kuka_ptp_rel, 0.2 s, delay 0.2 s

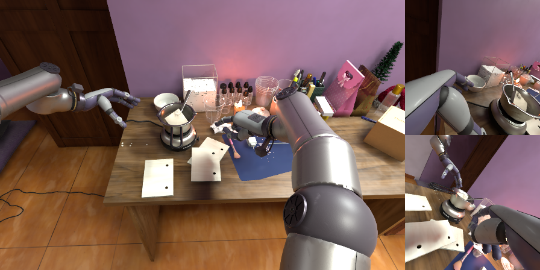R joints -1 62 45 34 45 -75, 732 -117 104, 18 24 -95, 58 75 30, 0, tips 36 86 104, 29 124 133, 5 28 84, -11 25 77. L joints 13 62 40 41 45 -17, 752 255 117, 10 -76 -64, -99 -14 1, 106, tips 16 13 135, 28 -115 137, 5 -116 138, -18 -116 134. Camera 215 -134 634, 68 16 -71, 25 -97 2

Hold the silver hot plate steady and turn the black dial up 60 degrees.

END
